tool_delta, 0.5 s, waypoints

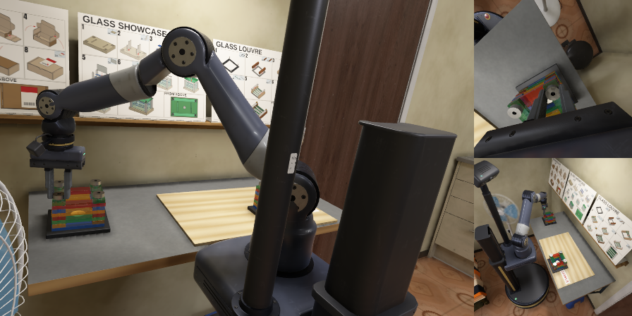R -403 351 755, 0 100 1, -97 0 -24, 26. Base. Camera 463, 3 26 97, 99 -14 0

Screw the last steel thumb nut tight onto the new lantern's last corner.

R500500501500501626491 B500500500
